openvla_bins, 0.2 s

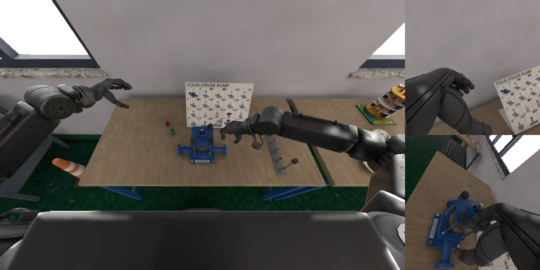R 119 20 590, -1 53 85, -89 -39 23, 38, tips 13 14 104, 20 65 105, 6 65 106, -8 34 56, -18 33 50. L -280 -143 502, 50 19 85, 0 98 -22, 65, tips 12 0 104, 18 -78 105, 3 -78 105, -11 -79 102, -23 -80 90. Base. Head 0 57. Camera 1589, 0 -54 -84

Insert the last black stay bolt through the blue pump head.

164 136 130 128 137 141 120 128 128 128 128 128 128 128 128 128 128 128 128 128 128 128 128 128 128 128 128 128 206 128 128 128 128 128 128 128 128 128 128 128 128 128 128 128 128 128 128 128 128
